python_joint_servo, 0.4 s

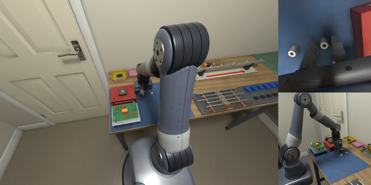R joints -6 31 102 0 48 6, 447 40 18, 0 -1 -100, -1 100 -1, 28. Torso joints 408. Base. Camera 14 141 624, 60 -10 -80, -17 -99 0
arm.servo_j([-0.105, 0.535, 1.773, -0.008, 0.832, 0.096])
arm.gripper.move(0.028)
torso.move(0.408)
base.move(0.000, 0.000, 0.000)

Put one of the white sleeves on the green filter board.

arm.servo_j([-0.105, 0.535, 1.772, -0.009, 0.833, 0.096])
arm.gripper.move(0.009)
